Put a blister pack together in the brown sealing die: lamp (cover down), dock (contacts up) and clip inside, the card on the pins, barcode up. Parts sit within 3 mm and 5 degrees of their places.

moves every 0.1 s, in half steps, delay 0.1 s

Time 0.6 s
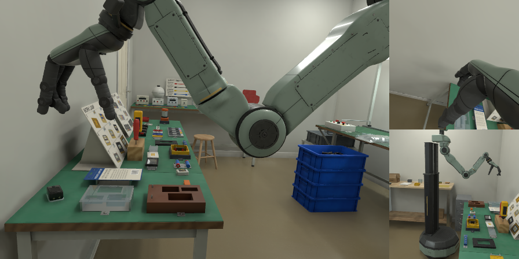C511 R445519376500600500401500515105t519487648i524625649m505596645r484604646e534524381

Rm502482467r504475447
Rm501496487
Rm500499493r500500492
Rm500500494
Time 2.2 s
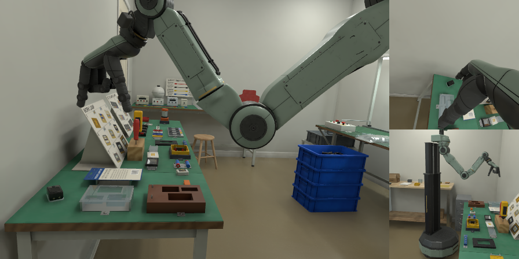C511 R447519412500600500406500535081t520487647i520621650m508553590r487548580e535524398

R501500503 B500500448
B499500444
B499500441
B500500439
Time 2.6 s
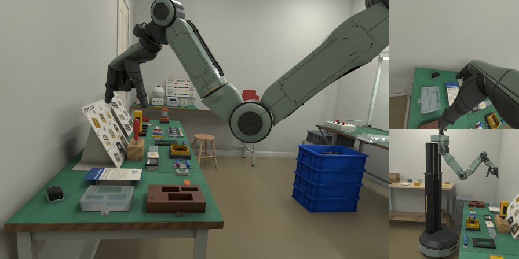C511 R453519437500600500412500548081t520487647i520621650m508553590r487548580e538524412

B500500437
B500500435
B500500433
B500500432
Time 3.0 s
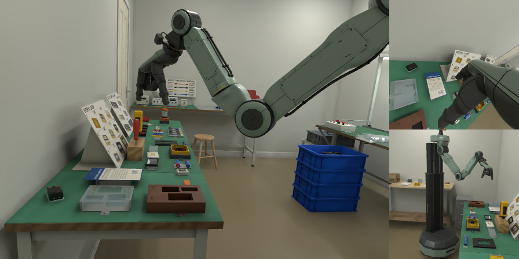C511 R466519469500600500423500564081t520487647i520621650m508553590r487548580e545524428

B500500431
B500500431
B500500431
B500500431
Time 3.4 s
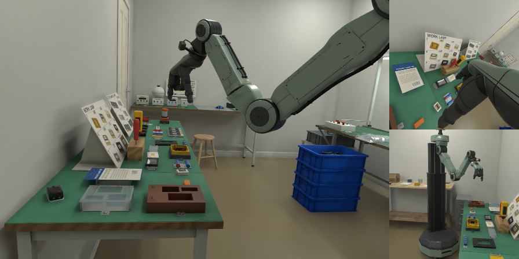C511 R491519504500600500441500580081t520487647i520621650m508553590r487548580e556524444

B500500431
B499500432
B499500433
B500500435
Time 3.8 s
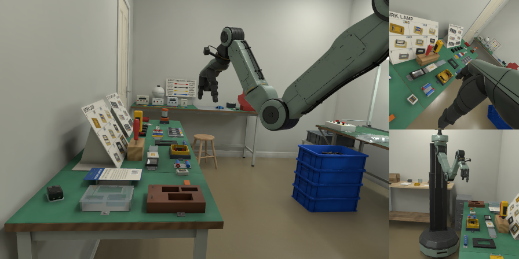C511 R519519530500600500459500591081t520487647i520621650m508553590r487548580e570524457

B500500437
B500500440
B500500442
B500500445
